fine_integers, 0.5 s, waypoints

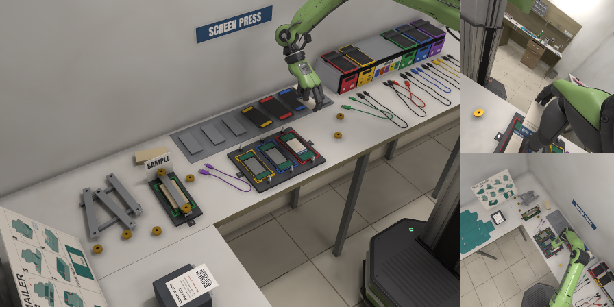R 410 -441 207, -3 6 -100, 2 100 6, 73, tips 15 2 124, 24 90 126, 6 91 126, -10 41 59. Base. Camera 1247 428 1128, -37 -61 -70, -85 53 -1
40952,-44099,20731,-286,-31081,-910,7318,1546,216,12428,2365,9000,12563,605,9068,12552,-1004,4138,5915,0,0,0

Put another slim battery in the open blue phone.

41785,-44130,20345,-295,-30994,-909,5835,1447,816,12528,2403,8669,12573,607,8870,12544,-1005,4140,5906,9867,-2,1
